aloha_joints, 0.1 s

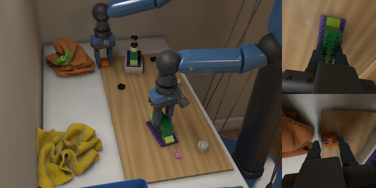R joints 7 23 52 0 -76 70, 551 -272 37, -1 0 -100, -97 -23 1, 44. L joints -6 -4 94 0 -90 -74, 412 183 72, 0 0 -100, -98 -19 0, 31. Torso joints 781. Base. Camera 693 990 825, -19 -77 -61, -98 22 4
[-0.097, -0.061, 1.637, 0.002, -1.578, -1.285, 0.33, 0.119, 0.405, 0.912, -0.002, -1.321, 1.223, 0.46, 0.781, 0.000, 0.000, 0.000]

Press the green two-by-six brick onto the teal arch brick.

[-0.095, -0.059, 1.629, 0.006, -1.573, -1.288, 0.01, 0.119, 0.420, 0.857, -0.003, -1.280, 1.222, 0.46, 0.782, 0.000, 0.000, 0.000]
